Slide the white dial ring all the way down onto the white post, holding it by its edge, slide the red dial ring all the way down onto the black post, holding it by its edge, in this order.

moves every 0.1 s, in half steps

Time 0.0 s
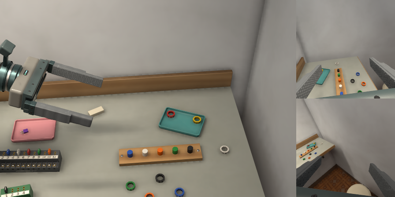C545 R522653231546543578569539439128e446670123 L468661408595531491494490401128e356701378

R497500499 L497500499
R497496499 L497496499
R497482499e503478501 L497482499e502478506
R497464499e503460501 L497464499e501460504
R497446499e504444501 L497446499e502444506
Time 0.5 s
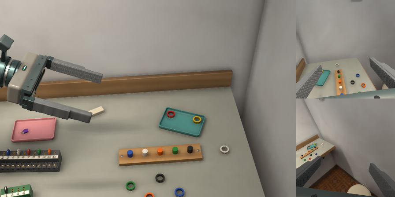C545 R522648231546543578569539439128e446667123 L468657408595531491494490401128e356698379

R497440499e506440500 L497440499e501440508
R497442499e506442500 L497442499e501442510
R498452501e503448501 L499452498e501448504
R498470501e498460501 L499468498e501460496
hold
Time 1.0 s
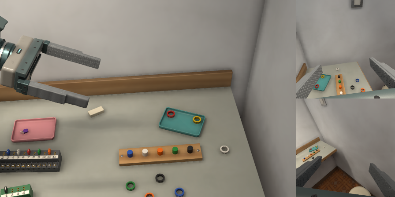C545 R522638231546543578569539439128e446655123 L468646408595531491494490401128e356687379

hold
hold
L498500501
hold
L498500501500500500496
L511512502499496504500
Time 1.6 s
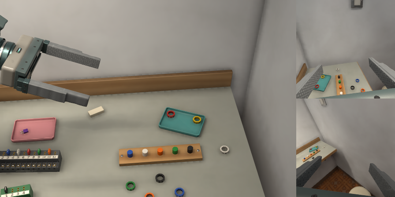C545 R522638231546543578569539439128e446654123 L468646408595531491494490401124e356686378

L536528507498492513493
L567548511495488523500
L589564514494482532493
L603574516493480536500
L607578516495478540493
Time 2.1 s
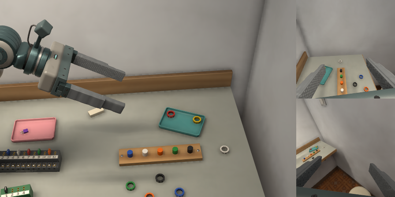C545 R522638231546543578569539438128e446654123 L485658411587549499507486401103e363681388

L608578518495478540500
L606576519495476540493
L605576517495476540500
L604576515495476540493
L603574516495478540500
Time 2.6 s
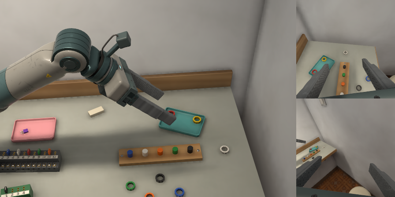C545 R522638231546543578569539438128e446654123 L509675414568573509528486405089e386669405

L601572516495478540500
L590566516495480535493
R497500497 L577556514496482531500
L565546511496484525500e604434519
L558542510495486523493e599440510
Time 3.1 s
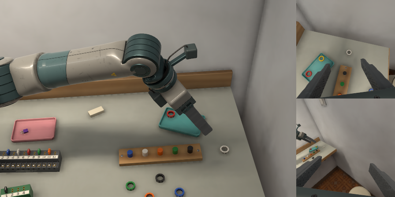C545 R522638231546543578569539438128e446654122 L528689417546588514543491410075e413652414

L554540511497486522500e600470491
L554540511496488520500e605506468
L556538508496488520500e610526452
L559546505496488520496
L563558506497488522500
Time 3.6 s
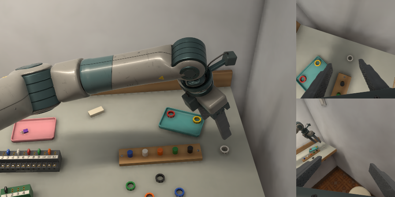C545 R522638231546543578569539438128e445654122 L541698420530594515553497415071e435652408

L556564504498490520500
L539562502498492513500
L519546500
R496500499 L506528500
L500510500
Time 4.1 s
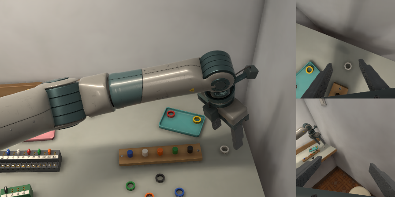C545 R522638231546543578569539438128e445654122 L548708421521597514557500418071e449654399

hold
hold
hold
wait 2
L495498498
hold
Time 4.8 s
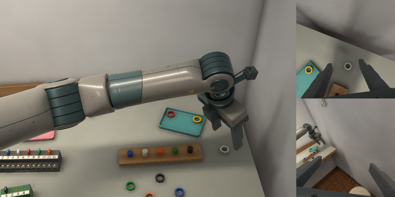C545 R522638231546543578569539439128e445654122 L547709421522597515557500418071e449655399

hold
hold
L499516496500500500467
L500532494
L501544491500502500500
L502544493
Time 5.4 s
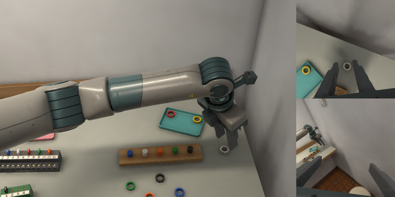C545 R522638231546543578569539439128e445654122 L548713420521597514556500417038e449656398

L501536496
L499528498
L499518498
L499512498
hold
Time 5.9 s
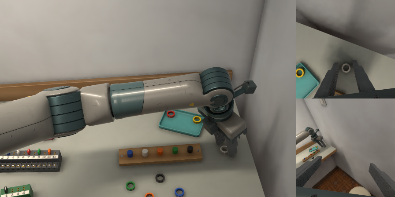C545 R522638231546543578569539439128e445654122 L548719420522597514556500417038e449658397

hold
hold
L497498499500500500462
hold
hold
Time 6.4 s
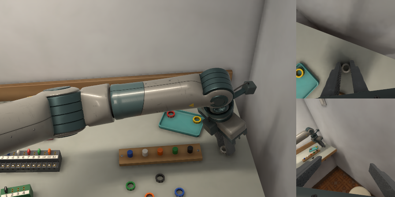C545 R522638231546543578569539439128e445654122 L548719420521597514556500417023e449658397

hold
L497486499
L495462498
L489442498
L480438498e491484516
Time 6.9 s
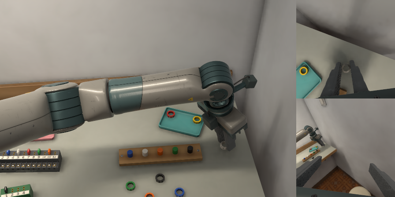C545 R522638231546543578569539439128e445654122 L547713419522597515556500417023e448657399

L478452499
L484474497
hold
hold
hold
hold
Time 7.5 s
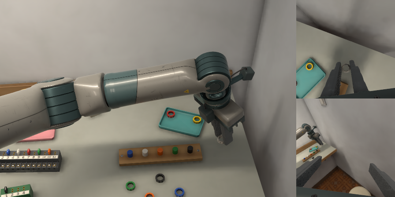C545 R522638231546543578569539439128e445654122 L545708419521597514556500417023e446655401

L471498495500496500500
L440498493500494500500
L406498492500490500500
L385498491500488500500
L378496489498488501500
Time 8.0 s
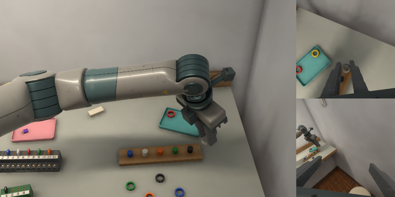C545 R522638231545543578569539439128e445654122 L532707418521596516560500420023e433655407

L378498489499488503500
L384498487499488503500
L385498486499488503500e406496522
L388500488499488503500e410516508
L393504490499488503500e413522500
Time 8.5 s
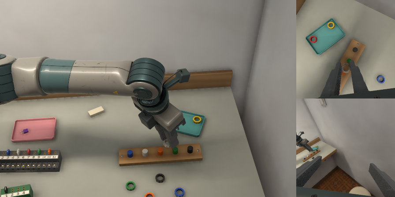C545 R522638231546543578569539439128e445654122 L507707416520596517567499426023e410652415

L411510493501488502500e428512499
L437518494
L463522498
hold
hold
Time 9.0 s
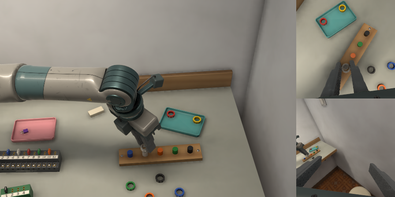C545 R522638231546543578569539439128e445654123 L495710415518597518571500429023e398655414

hold
hold
L497506499
L497512499
L497514499
L497510499
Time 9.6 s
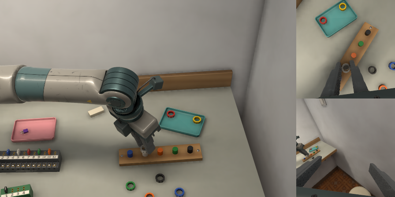C545 R522638231546543578569539439128e446654123 L494712415518597518571500429023e398655414

L497510499
L497510499
L497512499
L497514499
L497518499
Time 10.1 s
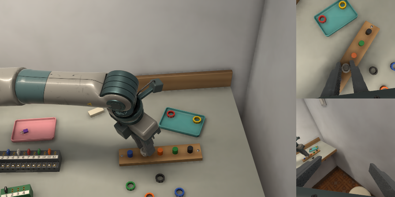C545 R522638231546543578569539439128e445654122 L494714415518597518571500429023e398656413

L497518499
L497514499
L497508499
L497504499
hold
hold
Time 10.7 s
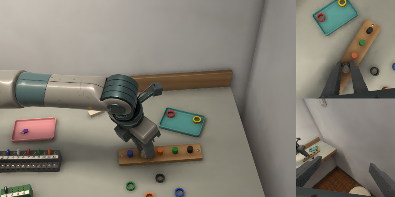C545 R522638231546543578569539439128e445654123 L494716415518597519571500429023e398657413

L497504499500500500513
hold
hold
hold
L500484500
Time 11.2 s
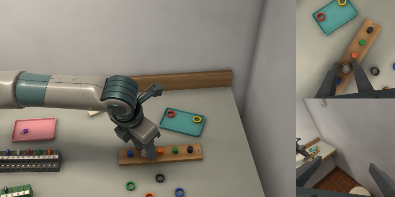C545 R522638231546543578569539439128e445654123 L494717415518597518571500429036e397657413

L501456504
L511440526502502495500
L526446563508504491500
L542464598512508485500
L554476619516508484500
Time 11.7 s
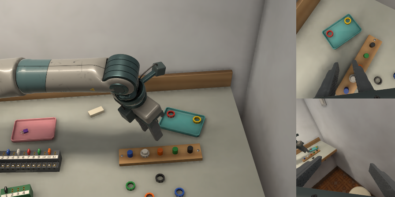C545 R522638231546543578569539439128e445654122 L500707427524595522568499427036e398653415

L555484623517510482503
L554490619517510482500
L545498601514508485500
L534512575511506490500
L522518545508502493500
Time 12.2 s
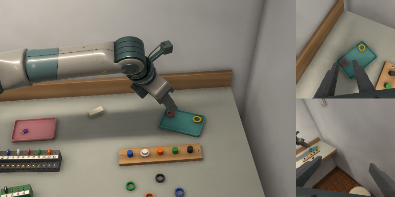C545 R522638231546543578569539438128e445654122 L510707449535589529564500423039e402650416

L512514521
hold
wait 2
L497500499
hold
L503510497500502500475
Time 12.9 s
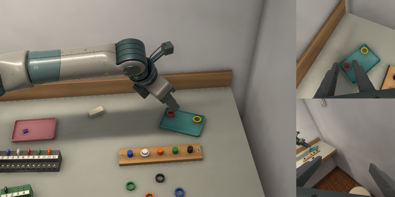C545 R522638231546543578569539439128e445654122 L511708451536588530564500423039e403651416

L515526495
L523538492
L519542494
L513534495
L504526499
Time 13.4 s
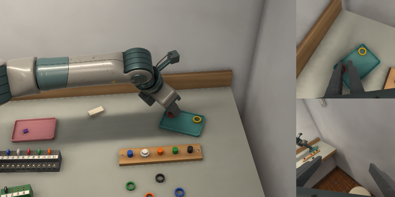C545 R522638231546543578569539438128e445654122 L515714450536588530563500423014e406653414

L501516497
L499510496
L504504488
L515502476
L523500469
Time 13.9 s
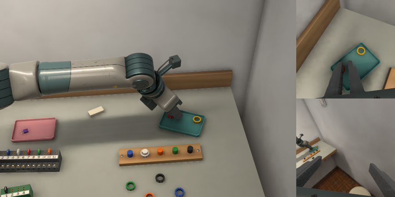C545 R522638231546543578569539439128e445654122 L516717448536588530563500423014e408655414

L523500469
L516496478
L508492487
L501488497495500504504
L495484504487500513500
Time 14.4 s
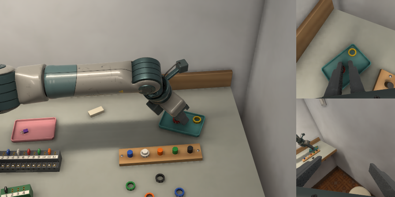C545 R522638231546543578569539439128e445654122 L520716444536589529563500423018e411656413

L489484510482500523514
L484488514477500527500
L484494514481500524500
hold
hold
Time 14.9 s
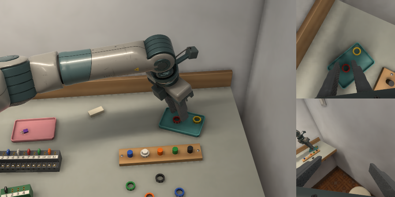C545 R522638231546543578569539438128e445654122 L517714447521596517564500423032e421650413

L495498498499500503500
hold
hold
hold
L499508498
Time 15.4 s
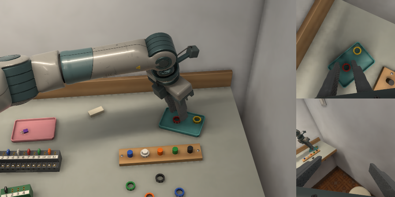C545 R522638231546543578569539439128e445654122 L517714447520597516564500423032e421650413

L499514496
L499518496
L499518498
L497514499
L497508499
